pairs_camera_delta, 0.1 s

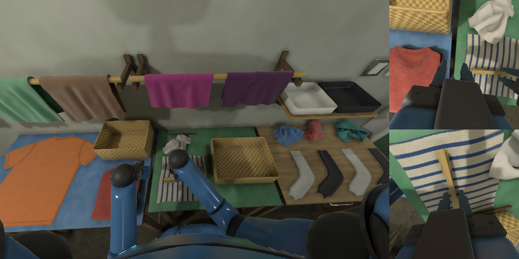R -60 231 744, 0 54 84, 0 -84 54, 24. L -232 190 703, -2 18 98, 100 7 1, 36. Base. Head -3 52. Camera 1565, 0 -62 -78

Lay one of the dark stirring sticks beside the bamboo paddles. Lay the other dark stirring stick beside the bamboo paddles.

R: position x=+10 y=-6 z=+2 rotation rx=+1.0 ry=+2.8 rz=+3.5 | L: position x=+4 y=-1 z=+1 rotation rx=-0.5 ry=+0.9 rz=+4.4 grip=-3 | base forward=+0 left=+0 turn_left=+0.0
